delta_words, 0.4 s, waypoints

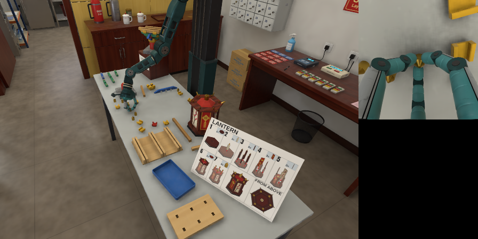R -322 875 1204, 0 100 0, 30 0 95, 12, tips 0 -12 152, 13 7 152, -13 8 153. Base. Camera 896, 1 62 78, 100 -2 0

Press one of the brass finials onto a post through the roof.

R right 12 up 39 near 6 ccw 3 close 12t500514492i482490490m519488487
